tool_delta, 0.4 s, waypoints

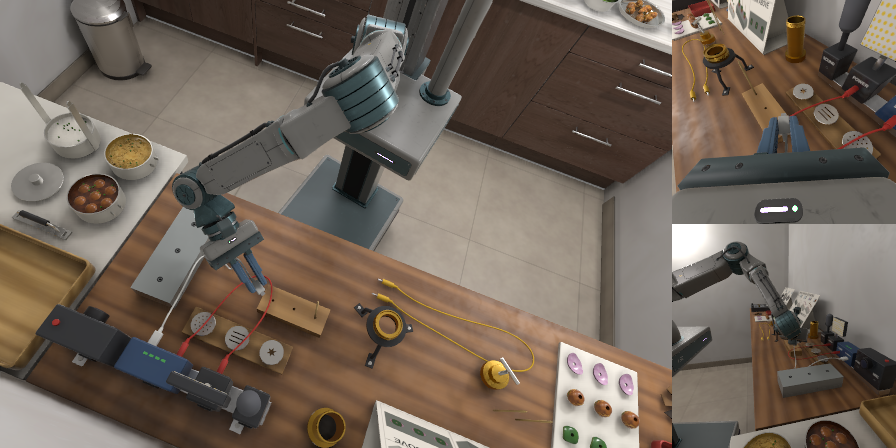R -57 784 270, 52 59 -62, -77 1 -64, 16. Base. Camera 881, 12 88 47, 99 -14 0

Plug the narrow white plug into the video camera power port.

R474598461457501531492 B500500500
